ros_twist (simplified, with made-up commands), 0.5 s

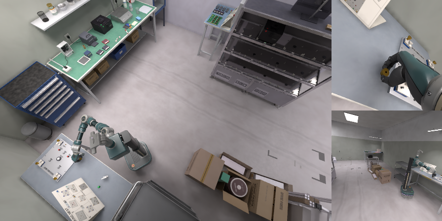R 536 -170 877, 0 0 -100, 86 51 0, 19, tips 15 27 124, 24 61 125, 7 63 125, -10 42 57, -22 41 51. Base. Camera -263 452 2585, -21 -36 -91, -87 49 1

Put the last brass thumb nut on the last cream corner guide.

twist: {linear: {x: 0.001, y: -0.001, z: 0.083}, angular: {x: 0.00, y: 0.01, z: 0.10}}
gripper: {position: 0.005}
thumb: {thumb_x: 0.000, thumb_y: 0.000, thumb_z: 0.000}
index: {index_x: 0.000, index_y: -0.002, index_z: 0.000}
middle: {middle_x: 0.000, middle_y: 0.000, middle_z: 0.000}
ring: {ring_x: -0.002, ring_y: 0.001, ring_z: -0.002}
little: {little_x: 0.000, little_y: 0.000, little_z: 0.000}
cmd_vel: {linear: {x: 0.000, y: 0.000}, angular: {z: 0.000}}
